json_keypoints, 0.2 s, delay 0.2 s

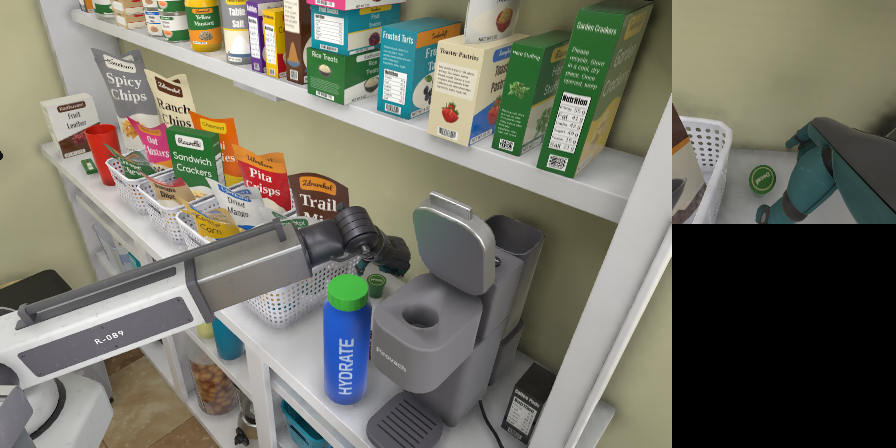R 374 -663 102, 36 16 -92, 37 -93 -2, 54, tips 15 -2 122, 15 96 121, 6 37 87, -9 31 78, -18 32 70. Camera -453 -564 753, 84 0 -55, 1 -100 1
{"arm": {"points": [330.9, -682.5, 212.9, 360.0, -629.2, 103.0, 387.3, -697.5, 101.8], "thumb": [14.9, -2.2, 121.9], "index": [15.4, 96.2, 120.7], "middle": [6.0, 36.5, 86.5], "ring": [-8.8, 31.2, 78.1], "little": [-18.3, 32.4, 70.2]}}

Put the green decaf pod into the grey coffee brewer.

{"arm": {"points": [344.1, -687.5, 170.1, 376.3, -633.1, 63.3, 407.0, -688.7, 63.1], "thumb": [15.0, 5.3, 121.9], "index": [15.4, 90.3, 122.0], "middle": [6.0, 36.6, 86.5], "ring": [-8.8, 30.9, 77.6], "little": [-17.6, 32.7, 70.7]}}
